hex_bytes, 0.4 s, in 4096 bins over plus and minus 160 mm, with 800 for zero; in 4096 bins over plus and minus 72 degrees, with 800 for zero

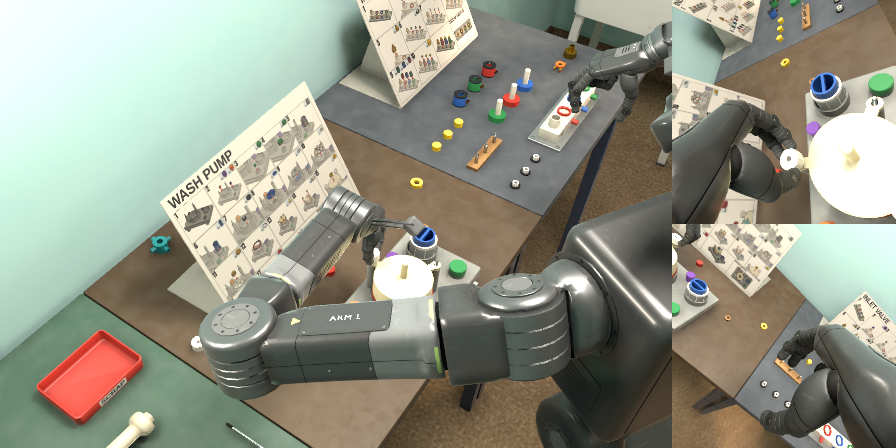R 478 784 1035, 0 100 0, -90 0 43, 62, tips 15 9 124, 24 85 126, 6 85 125, -10 40 66, -22 39 60. L 71 972 859, 5 100 -1, -23 0 -97, 17, tips 15 -29 124, 24 -62 125, 7 -60 125, -10 -43 56, -22 -42 51. Base. Camera 1927, 0 72 69, 100 -1 0

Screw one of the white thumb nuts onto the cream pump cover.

8008008008008008005B7800800800800800800800800800800800800800800800808809831800800800FA7800800800800800800800800800800800800800800800800800800
